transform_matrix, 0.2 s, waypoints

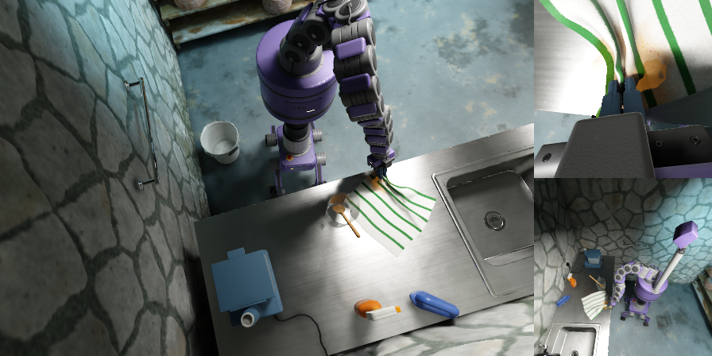R 439 306 18, 43 20 -88, 42 -91 -1, 8. Base. Camera 815 -121 1212, -33 -5 -94, 8 99 -8
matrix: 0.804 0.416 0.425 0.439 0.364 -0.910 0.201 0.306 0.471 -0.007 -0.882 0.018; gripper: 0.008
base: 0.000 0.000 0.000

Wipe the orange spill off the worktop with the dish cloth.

matrix: 0.805 0.416 0.423 0.428 0.368 -0.910 0.193 0.340 0.465 0.000 -0.885 0.015; gripper: 0.004
